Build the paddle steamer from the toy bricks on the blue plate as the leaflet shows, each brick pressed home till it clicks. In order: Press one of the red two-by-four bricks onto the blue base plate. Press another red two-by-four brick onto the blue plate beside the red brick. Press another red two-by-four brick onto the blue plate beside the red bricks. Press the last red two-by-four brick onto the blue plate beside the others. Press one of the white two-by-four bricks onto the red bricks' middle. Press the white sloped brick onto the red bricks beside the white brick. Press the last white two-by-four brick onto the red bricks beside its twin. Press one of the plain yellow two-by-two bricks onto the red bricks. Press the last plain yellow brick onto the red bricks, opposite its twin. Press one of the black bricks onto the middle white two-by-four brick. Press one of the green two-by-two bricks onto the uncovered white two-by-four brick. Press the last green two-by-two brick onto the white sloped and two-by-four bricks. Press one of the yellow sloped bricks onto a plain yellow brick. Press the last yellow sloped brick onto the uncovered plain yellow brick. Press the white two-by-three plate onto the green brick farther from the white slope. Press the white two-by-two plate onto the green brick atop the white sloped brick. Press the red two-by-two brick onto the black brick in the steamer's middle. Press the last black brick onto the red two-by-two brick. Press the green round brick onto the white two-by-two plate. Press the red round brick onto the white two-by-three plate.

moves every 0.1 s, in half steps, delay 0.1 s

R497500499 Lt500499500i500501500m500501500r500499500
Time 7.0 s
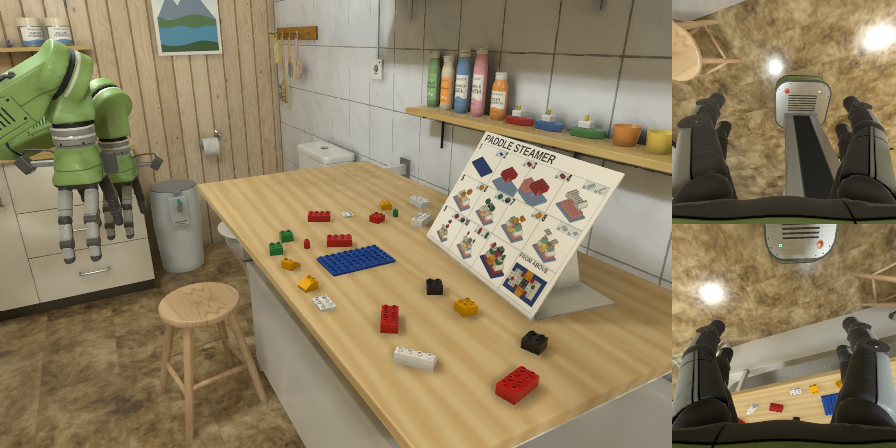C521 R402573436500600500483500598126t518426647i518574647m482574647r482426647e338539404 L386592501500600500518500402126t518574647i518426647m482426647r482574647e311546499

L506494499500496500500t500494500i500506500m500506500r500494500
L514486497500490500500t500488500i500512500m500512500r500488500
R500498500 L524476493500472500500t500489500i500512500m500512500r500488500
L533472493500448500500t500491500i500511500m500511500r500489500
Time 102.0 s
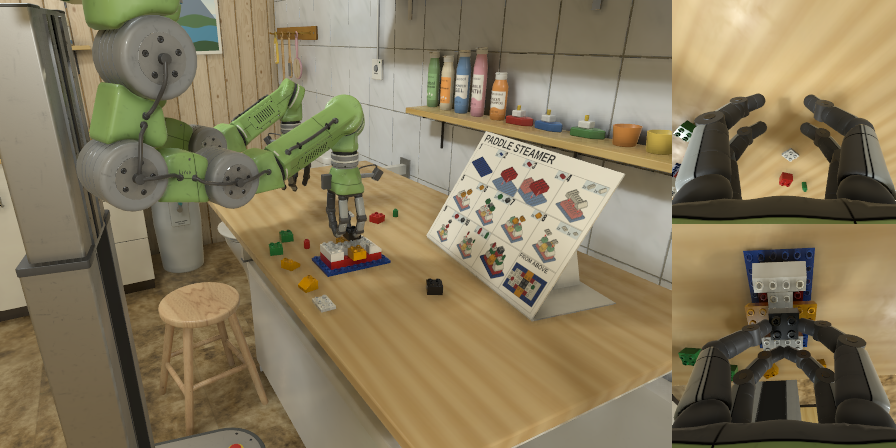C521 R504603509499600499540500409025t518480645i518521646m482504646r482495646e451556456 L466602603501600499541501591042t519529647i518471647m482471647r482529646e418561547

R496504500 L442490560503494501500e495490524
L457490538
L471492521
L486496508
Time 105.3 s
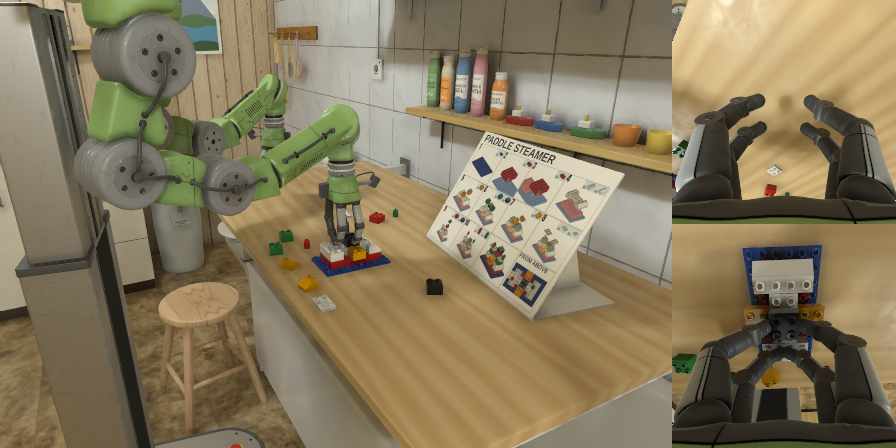C521 R503607509501600500540500408026t518480645i518522646m482505646r482494646e450559455 L455600615500600500537500593042t519529647i518471647m482471647r482529646e416559552

R498500497t500499499i500501499m500501499r500499499
R497496495t500498499i500501499m500502499r500499499
R498486497t500491500i500508500m500511500r500489500
R495472499t500488501i500509500m500518500r500483500
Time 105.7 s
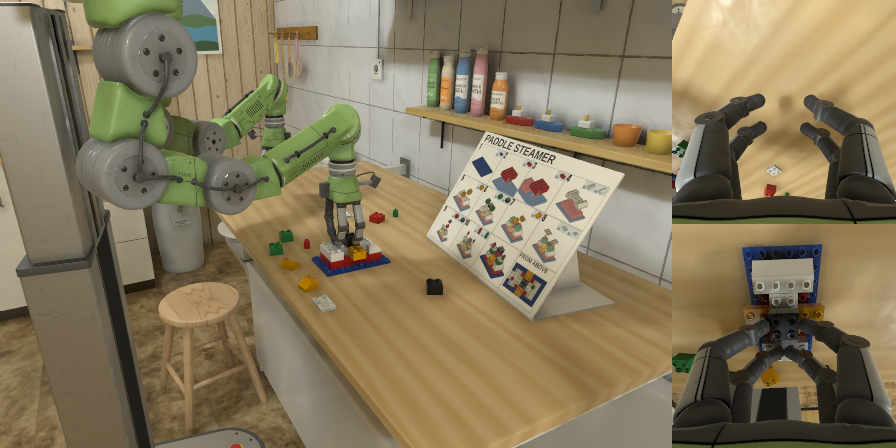C521 R503607509500600500540500408031t518477645i518524646m482507646r482492646e450558455 L455600615500600500537500593042t519529647i518471647m482471647r482529646e416559552

R477458504500502500500t500492502i500506501m500518501r500482501
R452452513500506500500t500498501i500501501r500488500
R420466525500510500500i500500501m500507501r500493500e473500497
R397486533500512500500t500502500i500498500m500504500r500496500e467514494
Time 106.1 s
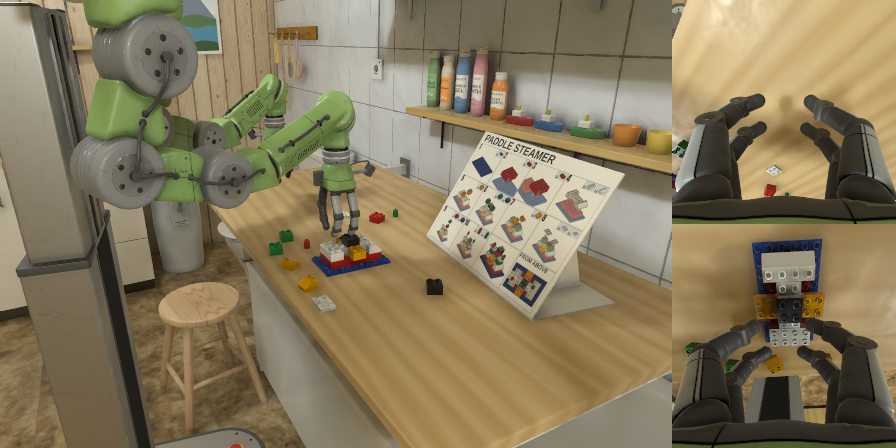C521 R499600511500600500539500408048t518467647i518532646m482525647r482475647e448555455 L455600615500600500537500593042t519529647i518471647m482471647r482529646e416559552

R385506536500514500500t500503500i500498500e464522493 Le501500502
R386516538501514502500
R391530535501512502500
R401540531501512502500
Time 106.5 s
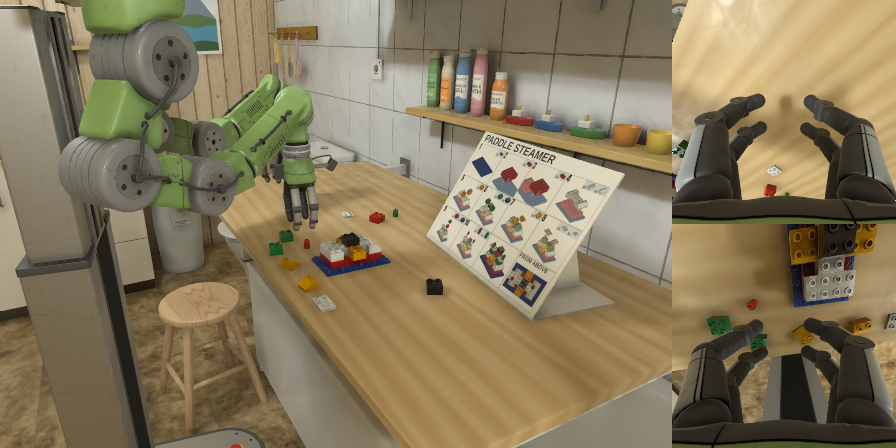C521 R476600518501600500530500405044t518470646i518530647m482529647r482471647e441559453 L455600615500600500537500593042t519529647i518471647m482471647r482529646e416559552

R420546525501510502500
R443546517501506502500
R468538509501504502500
R486526503
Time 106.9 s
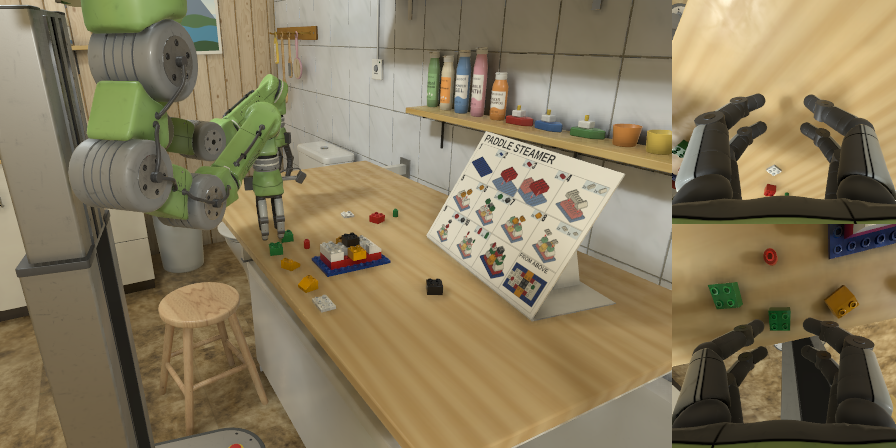C521 R460609524501600500523499403043t518471646i518529647m482529647r482471647e437566453 L455600615500600500537500593042t519529647i518471647m482471647r482529646e416559552

R495514499
hold
hold
R499510498
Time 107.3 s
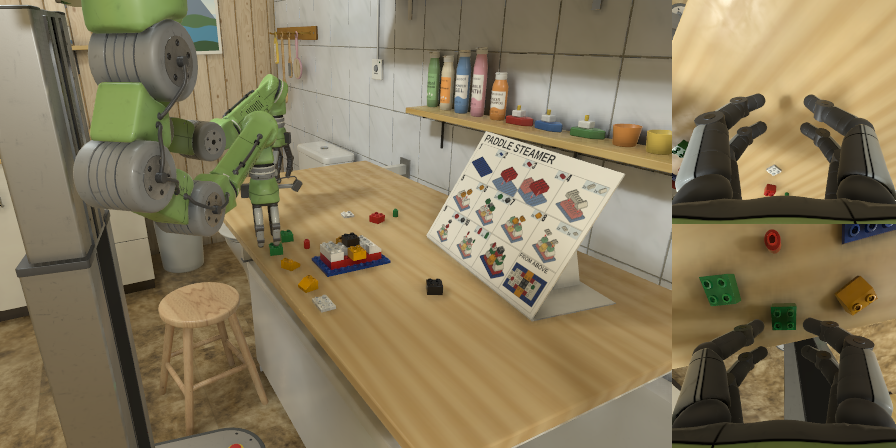C521 R458612524500600500522500403043t518471646i518529647m482529647r482471647e437568452 L455600615500600500537500593042t519529647i518471647m482471647r482529646e416559552

R499520498t500503500i500497500m500497500r500503500
R499524498t500505500i500495500m500495500r500505500
R498522497i500495500r500505500
R498514497t500505500i500495500m500495500r500505500
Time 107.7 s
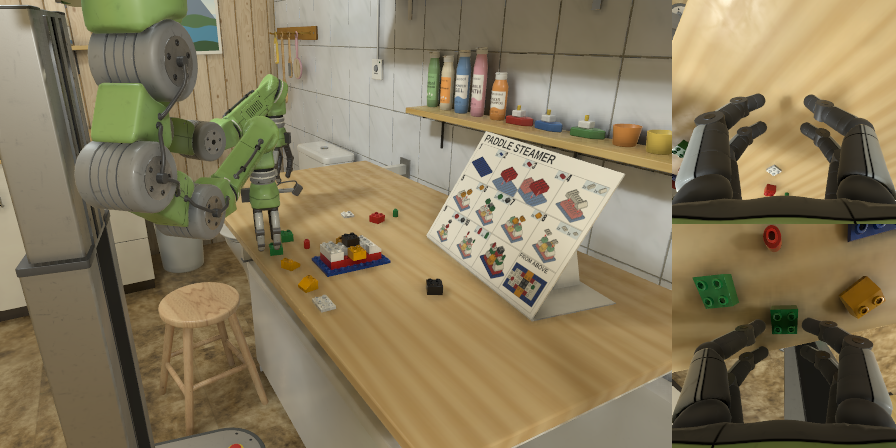C521 R458616525500600500522500403038t518473646i518527647m482527647r482473647e437570452 L455600615500600500537500593042t519529647i518471647m482471647r482529646e416559552

R498508497t500505500i500495500m500495500r500505500
Rt500505500i500495500m500495500r500505500
Rt500499500i500499500m500495500r500505500
Rt500499500i500501500m500495500r500505500
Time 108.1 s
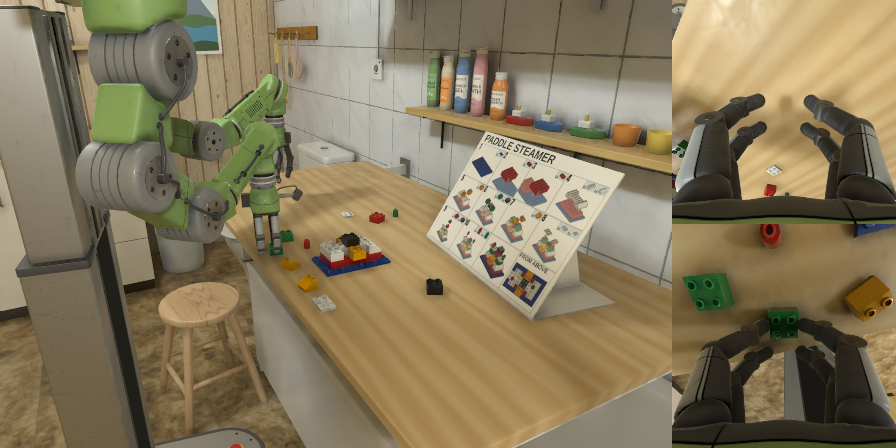C521 R458618524500600500522500403029t518478647i518523647m482521647r482479647e437571452 L455600615500600500537500593042t519529647i518471647m482471647r482529646e416559552

Rm500495500r500505500
Rm500495500r500505500
Ri500499500m500495500r500505500
Rm500495500r500505500
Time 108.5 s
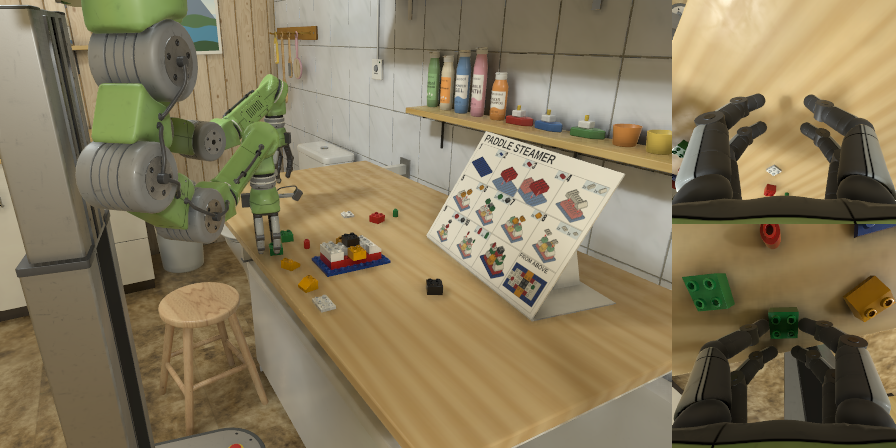C521 R458618524500600500522500403031t518477647i518524647m482515647r482485647e437571452 L455600615500600500537500593042t519529647i518471647m482471647r482529646e416559552

Rm500495500r500505500
Rm500495500r500505500
Rm500495500r500506500
Rm500495500r500506500
